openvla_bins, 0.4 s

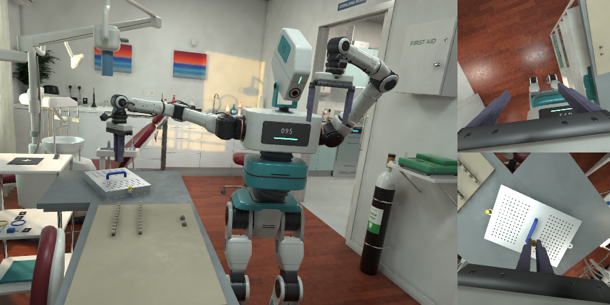R -498 30 1414, -8 97 21, -81 -19 56, 12. L 362 -121 1149, -9 97 21, -99 -6 -12, 128. Base. Camera 497, 9 -97 -21

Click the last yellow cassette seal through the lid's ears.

74 113 179 128 128 128 1 128 128 128 128 128 128 255 128 128 128
